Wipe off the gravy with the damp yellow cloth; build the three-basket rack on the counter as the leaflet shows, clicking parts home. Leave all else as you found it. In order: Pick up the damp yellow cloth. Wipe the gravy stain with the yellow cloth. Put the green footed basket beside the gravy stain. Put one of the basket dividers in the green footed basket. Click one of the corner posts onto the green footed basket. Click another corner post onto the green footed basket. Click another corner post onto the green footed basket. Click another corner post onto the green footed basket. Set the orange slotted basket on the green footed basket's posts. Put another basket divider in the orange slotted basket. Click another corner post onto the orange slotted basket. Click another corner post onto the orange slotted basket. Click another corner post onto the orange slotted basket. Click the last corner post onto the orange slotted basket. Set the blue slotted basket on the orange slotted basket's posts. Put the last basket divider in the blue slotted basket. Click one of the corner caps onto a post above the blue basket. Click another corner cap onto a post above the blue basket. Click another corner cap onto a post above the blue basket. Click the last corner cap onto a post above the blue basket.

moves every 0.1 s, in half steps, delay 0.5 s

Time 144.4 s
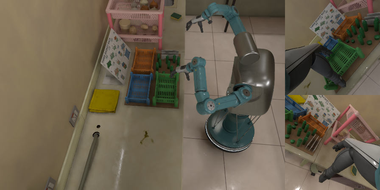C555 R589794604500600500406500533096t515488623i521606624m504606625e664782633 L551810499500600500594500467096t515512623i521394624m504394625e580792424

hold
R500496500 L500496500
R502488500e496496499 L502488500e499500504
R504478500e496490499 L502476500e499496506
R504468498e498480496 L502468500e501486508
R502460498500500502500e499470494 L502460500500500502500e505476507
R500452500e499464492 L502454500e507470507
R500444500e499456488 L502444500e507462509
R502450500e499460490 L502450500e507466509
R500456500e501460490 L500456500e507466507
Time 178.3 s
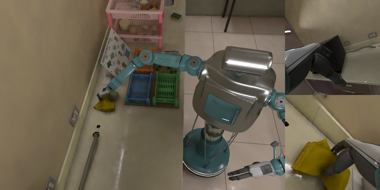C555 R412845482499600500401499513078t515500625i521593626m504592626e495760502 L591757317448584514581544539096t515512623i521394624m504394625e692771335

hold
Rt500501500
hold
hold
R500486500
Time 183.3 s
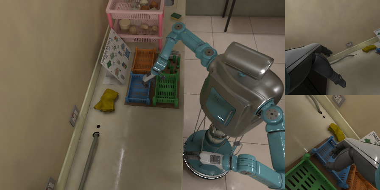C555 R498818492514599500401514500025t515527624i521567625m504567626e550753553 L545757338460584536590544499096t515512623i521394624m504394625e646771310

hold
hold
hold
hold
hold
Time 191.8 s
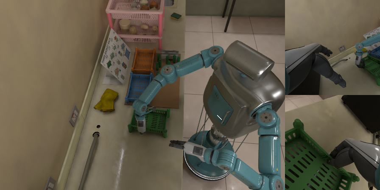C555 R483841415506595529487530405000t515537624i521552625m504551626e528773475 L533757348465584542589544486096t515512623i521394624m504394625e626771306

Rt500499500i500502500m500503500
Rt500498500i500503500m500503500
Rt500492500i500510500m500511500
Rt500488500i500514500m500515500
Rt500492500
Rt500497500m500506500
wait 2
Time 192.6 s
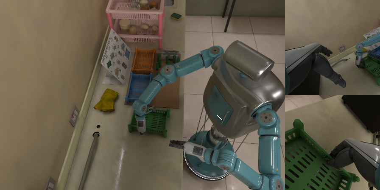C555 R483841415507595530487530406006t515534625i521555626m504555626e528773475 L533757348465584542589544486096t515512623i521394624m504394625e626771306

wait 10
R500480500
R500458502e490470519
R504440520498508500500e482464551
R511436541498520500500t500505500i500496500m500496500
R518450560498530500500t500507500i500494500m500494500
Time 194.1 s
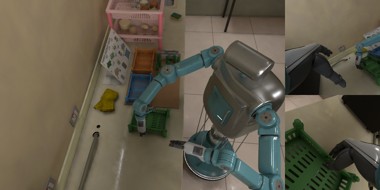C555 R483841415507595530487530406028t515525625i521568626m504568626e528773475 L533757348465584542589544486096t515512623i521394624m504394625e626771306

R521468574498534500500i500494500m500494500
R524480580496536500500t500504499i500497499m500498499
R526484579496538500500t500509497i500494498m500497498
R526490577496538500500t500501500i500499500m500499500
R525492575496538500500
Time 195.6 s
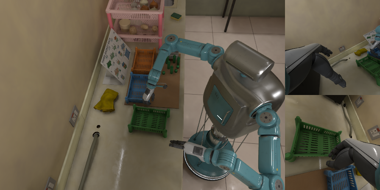C555 R497822460519597513425523438014t515532624i521561626m504562625e538760534 L533757349465584542589544486096t515512623i521394624m504394625e626771306

R526496577500536504500
R526496577500538502500
R524498578500538502500
R524498578500538504500
R526498577500536504500
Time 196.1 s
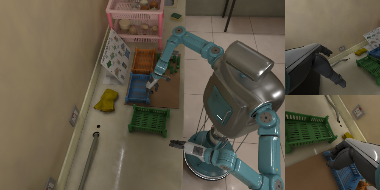C555 R504820481519598505407520468014t515532624i521561626m504562625e552757550 L533757348465584542589544486096t515512623i521394624m504394625e626772306

R526500577500536502500
R524500578502538502500
R526500577502538504500
R526500577502538504500e562490515
R526500577502536502500
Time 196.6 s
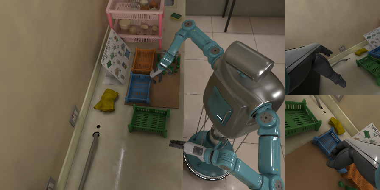C555 R510820501516599498401516501014t515532624i521561626m504562625e569753560 L533757348465584542589544486096t515512623i521394624m504394625e626772306

R524500578502536502500
R524500578502538504500
R525500575502538504500
R525500575502538502500
R525502575504538501500
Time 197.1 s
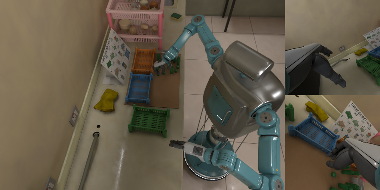C555 R517819522512599494407513535014t515532624i521561626m504562625e586749565 L533757348465584542589544486096t515512623i521394624m504394625e626772306

R526502577504538501500e536502500
R524502578504536501500e534502500
R523502576502536502500
R525504575504538501500
R526506577504538501500
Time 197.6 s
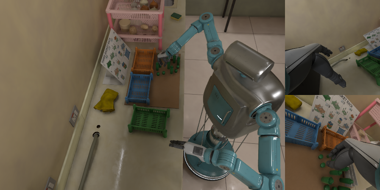C555 R523819542507599493424510564014t515532624i521561626m504562625e599745566 L533757348465584542589544486096t515512623i521394624m504394625e626772306

R526506577504538501500
R523506576504538501500
R523508576504538501500
R525510575504536500500
R526512577504536500500e494510501
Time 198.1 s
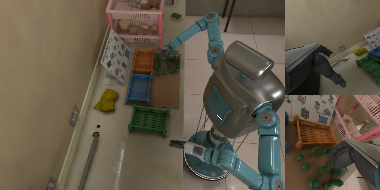C555 R529820562503600494451507587014t515532624i521561626m504562625e606745565 L533757349465584542589544486096t515512623i521394624m504394625e626771306

R523518576506538499500e490516503
R521528570506536499500e482516504
R518538562504532500500e472512503
R513542543502520500500
R507538521502510500500
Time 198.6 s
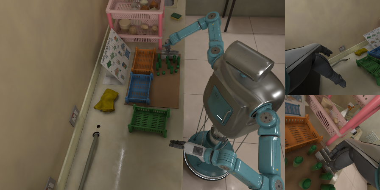C555 R536822583500600496483504598014t515532624i521561626m504562625e608744565 L533757348465584542589544486096t515512623i521394624m504394625e626771306

R503522506
hold
hold
R500500500
hold
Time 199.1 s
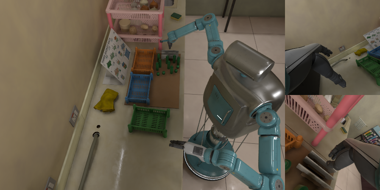C555 R541830600500600499512501599014t515532624i521561626m504562625e603748566 L533757349465584542589544486096t515512623i521394624m504394625e626771306

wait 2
R500514500500498500500
R500526502500496500500
R500530502500496500500
R500530502t500502500i500497500m500497500
R500526500t500504500i500495500m500495500
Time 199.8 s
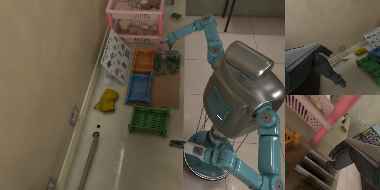C555 R542833601500600500513500599014t515532624i521561626m504562625e601749566 L533757348465584542589544486096t515512623i521394624m504394625e626771306

R500520500t500504500i500494500m500495500
R502512500t500504500i500494500m500494500
Rt500504501i500494500m500494500
Rt500504500m500495499
Rt500501499i500497499m500499499
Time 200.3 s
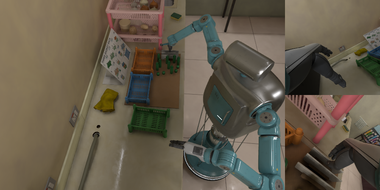C555 R542840601500600500511500599012t515533624i521560626m504560626e599750566 L533757348465584542589544486096t515512623i521394624m504394625e626771306

Rt500506498i500495498m500499499
Rt501511496i499493497m500498498
Rt501512496i499493497m500497499
Rt501513496i499492497m500496499
Rt501512496
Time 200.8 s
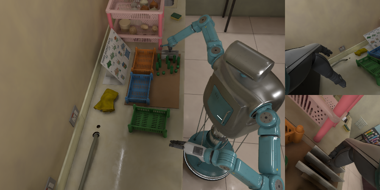C555 R542842601500600500511500599001t515537625i521553626m504553626e597750566 L533757348465584542589544486096t515512623i521394624m504394625e626771306

Ri499491497m500496498
hold
hold
hold
R498480500
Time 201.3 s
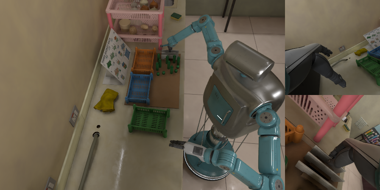C555 R542842601500600500511500599000t515538624i521552626m504553626e597750566 L533757348465584542589544486096t515512623i521394624m504394625e626771306

R498454498
R499426494500498500500
R496408486500496500500e544482497
R488406465500492500500e536482496
R479416440500486500500e526486497
R472434421500480498500
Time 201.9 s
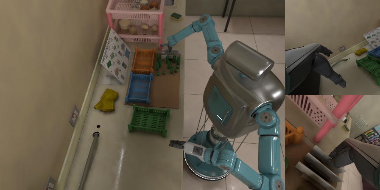C555 R541839601500600500511500599000t515538624i520552626m504552625e598750566 L533757349465584542589544486096t515512623i521394624m504394625e626771306

R467452409500476498500
R463470400500474498500
R463478396500472498500
R465482395500472500500
R465486395500474500500e458512503
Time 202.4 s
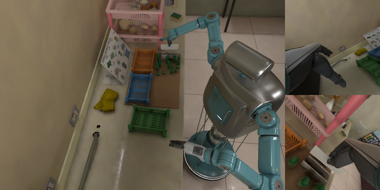C555 R538817592500600500503500600000t515538624i520552626m504552625e607745565 L533757348465584542589544486096t515512623i521394624m504394625e626771306

R465490395500474498500e444518501
R465492394500474498500
R465496394500472498500
R467496393500472500500
R467498393500472500500
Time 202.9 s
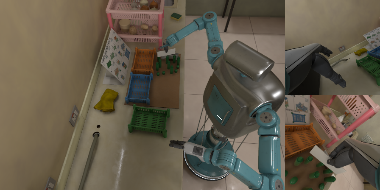C555 R529809565501600501479499598000t515538624i520552626m504552625e602744566 L533757348465584542589544486096t515512623i521394624m504394625e626771306

R467498393500474500500
R467500393502474498500
R467502393502472498500
R469504393500472500500
R469502395500472500500
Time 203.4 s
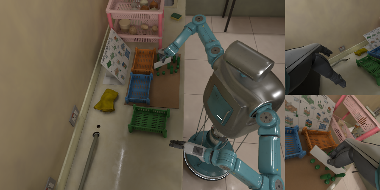C555 R520808537501600502455498589000t515538624i520552626m504552625e585748565 L533757348465584542589544486096t515512623i521394624m504394625e626771306

R469504395500474500500
R469504393500474500500e421516435
R471506393500472500500e426510426
R471506393502472500500
R473508393500472500500
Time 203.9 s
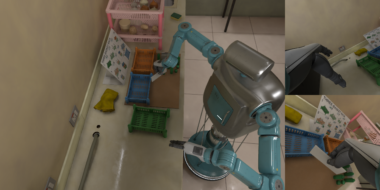C555 R512808508501600504434498575000t515538624i520552626m504552625e560755555 L533757348465584542589544486096t515512623i521394624m504394625e626771306

R473510393500472500500
R473512393500472502500
R473512393500474502500
R473514393500474500500e468506417
R473516395500474500500e474504419
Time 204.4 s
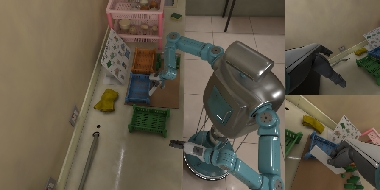C555 R504809480501600506418497557000t515538624i520552626m504552625e540759537 L533757348465584542589544486096t515512623i521394624m504394625e626771306

R473520398500474502500e480508422
R479526408500476502500e485510429
R484530433500482500500
R489528461498490500500
R496518484
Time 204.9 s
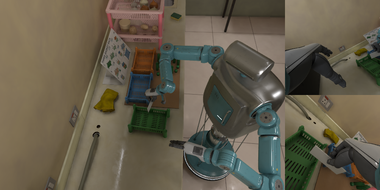C555 R496813451499600506406497535000t515538624i520552626m504552625e528763515 L533757348465584542589544486096t515512623i521394624m504394625e626771306

hold
hold
hold
hold
hold
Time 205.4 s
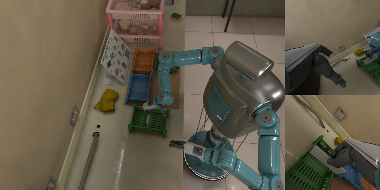C555 R492820433498600507402497520000t515538624i520552626m504552625e525765498 L533757348465584542589544486096t515512623i521394624m504394625e626771306

hold
R500504500499498504500
R500508502497496508500t500512496i500491496m501497499
R502512502
R502510502
R500512500
R500512498
R500512496
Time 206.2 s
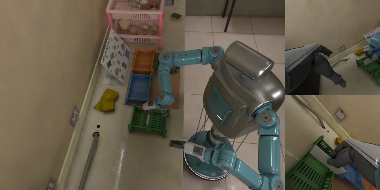C555 R492820433496600506402495519000t515538624i520552626m504552625e525766499 L533757348465584542589544486096t515512623i521394624m504394625e626772306

R499508494
R499506494
R499508494
R500510496
R500512498
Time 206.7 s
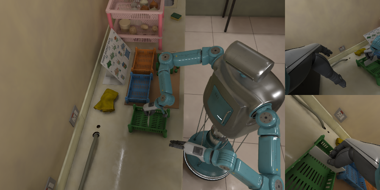C555 R492823433494600505402493518000t515538624i521552625m505553626e525768499 L533757348465584542589544486096t515512623i521394624m504394625e626772306

hold
R500512500
hold
hold
Rt502512496i499492497
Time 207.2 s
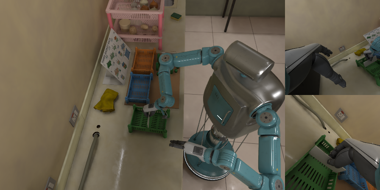C555 R492824432493600505402493518000t515538624i521551625m505553626e525769498 L533757349465584542589544486096t515512623i521394624m504394625e626771306

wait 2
R502500502
R502490502
R500482502502504502500
R500478502504508503500
R502484500506510503500
R500492500508510503500
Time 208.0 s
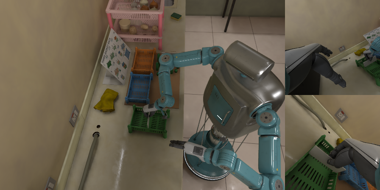C555 R492825432493600504402493518000t515539624i521552626m505553626e525769498 L533757348465584542589544486096t515512623i521394624m504394625e626772306

hold
hold
R500498500500502500500
hold
R500500500
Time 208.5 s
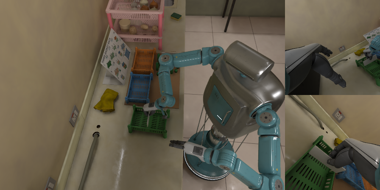C555 R492821432492599508403491522000t515538624i522552626m505553626e525768496 L533757348465584542589544486096t515512623i521394624m504394625e626771306

hold
Rt503512496m500495498
hold
hold
R500506500
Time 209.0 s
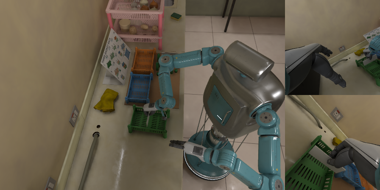C555 R492820432492599510404489525000t515538624i522552626m505553626e525768494 L533757349465584542589544486096t515512623i521394624m504394625e626771306

R500514502498498498500e500500504
R500516502
R500514500
R500512496
R499508494
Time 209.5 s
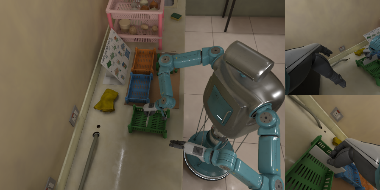C555 R492821432492599510404489525000t516538624i522552626m505553626e525768494 L533757348465584542589544486096t515512623i521394624m504394625e626772306

R499508494
R499508494
R500508496
R500510496
hold
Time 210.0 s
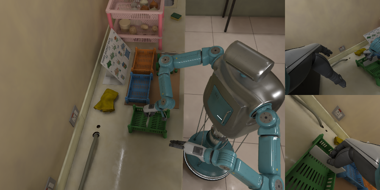C555 R492824432493599509404491525000t516538624i522552626m505553626e525769494 L533757348465584542589544486096t515512623i521394624m504394625e626771306

hold
hold
hold
hold
hold
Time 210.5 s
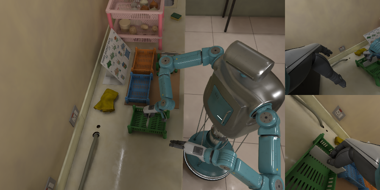C555 R492825431492599509404490525000t515538624i521552626m505553626e525769493 L533757349465584542589544486096t515512623i521394624m504394625e626771306

hold
R500506498498500500500
hold
R500508496498498500500
R498508496496498500500
hold
R500508498496498500500
hold
R500508498
hold
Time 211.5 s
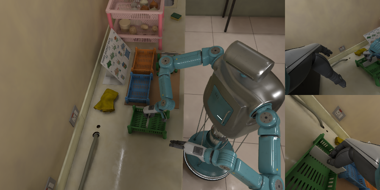C555 R491826430492599508404490524000t515538624i521552626m505553626e525770493 L533757348465584542589544486096t515512623i521394624m504394625e626771306

hold
hold
hold
hold
Rm500495497
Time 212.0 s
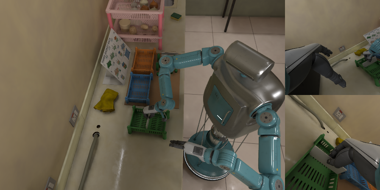C555 R491826430491599505403490523000t516538624i521552626m505553626e525770494 L533757348465584542589544486096t515512623i521394624m504394625e626771306

R498508500498500498500
R498508498496498499500
R498508498
R498508498498498500500
R498510498498498500500
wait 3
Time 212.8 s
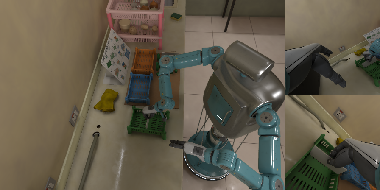C555 R491826429491600503403491523000t516538624i521552626m504552625e525770494 L533757349465584542589544486096t515512623i521394624m504394625e626771306

hold
hold
hold
hold
R500500498504500500500
R499494494510500499500
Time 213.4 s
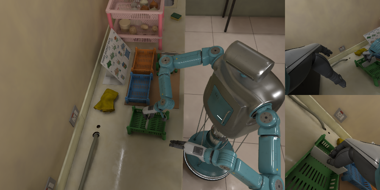C555 R490826429491600502403491522000t516538624i521552626m504552625e526770495 L533757348465584542589544486096t515512623i521394624m504394625e626771306

R499492492514500498500
R499490490512500499500
R500494496508500499500
hold
hold
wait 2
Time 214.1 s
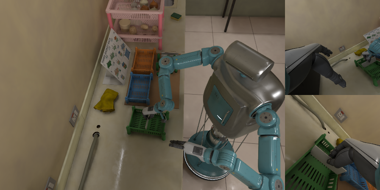C555 R490826428492599508403490521000t516538624i522552626m504552625e525770491 L533757348465584542589544486096t515512623i521394624m504394625e626771306

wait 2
R498500496500498498500
R493500495498496496500
R496502497494496499500
R500506500490498501500
R502508502490500501500
R500508500
